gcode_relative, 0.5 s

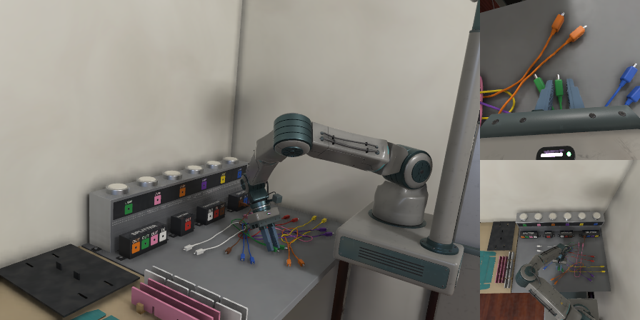R 398 127 16, -50 10 -86, 18 98 1, 22. Camera -153 1229 573, 53 -82 -22, -83 -55 8

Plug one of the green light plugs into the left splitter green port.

G91 G1 X0.3 Y-1.2 Z3.1 A-0.1 B-0.2 C-0.2 S0.0
